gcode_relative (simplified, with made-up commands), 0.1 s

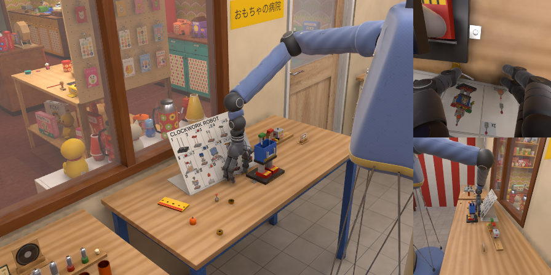R 691 -160 25, 1 0 -100, 27 96 0, 86, tips 0 -56 176, 15 53 178, -15 53 178. Base. Camera 20 1373 1000, 43 -80 -42, -89 -46 -5

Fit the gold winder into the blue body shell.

G91 G1 X2.3 Y7.3 Z-0.1 A0.0 B0.0 C0.0 S84.7
M100 (thumb) 0.0 1.0 0.9
